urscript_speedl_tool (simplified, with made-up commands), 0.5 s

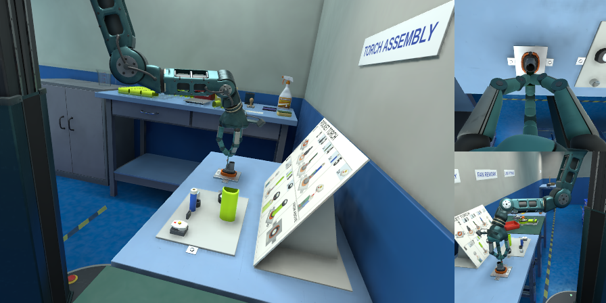R 38 269 817, -1 100 2, -65 1 -76, 0, tips 0 -7 151, 6 4 152, -8 5 152. Base. Camera 361, 3 31 95, 99 -11 0

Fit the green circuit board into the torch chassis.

speedl(in_tool([0.000, -0.001, 0.019, 0.00, 0.00, 0.00]), a=5)
rq_move(255)
set_thumb([0.000, 0.000, 0.000])
set_index([0.000, 0.000, 0.000])
set_middle([0.000, 0.000, 0.000])
set_base([0.000, 0.000, 0.000])
